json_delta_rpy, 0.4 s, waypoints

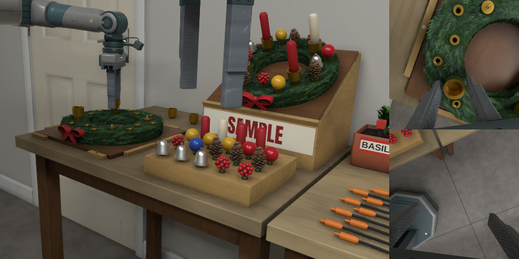R 456 -393 269, 0 0 -100, 0 -100 0, 128. L 499 428 78, -1 0 -100, -45 -89 0, 46. Base. Camera 230 -881 358, 38 89 -26, 92 -38 4

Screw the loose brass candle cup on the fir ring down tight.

{"right": {"position": {"x": 0.0, "y": -0.1, "z": -0.1}, "rotation": {"roll": 0.0, "pitch": -0.1, "yaw": 0.0}}, "left": {"position": {"x": 0.7, "y": 0.3, "z": 0.7}, "rotation": {"roll": 0.0, "pitch": 0.1, "yaw": 34.0}}, "base": {"forward": -0.1, "left": -0.1, "turn_left": 0.0}}
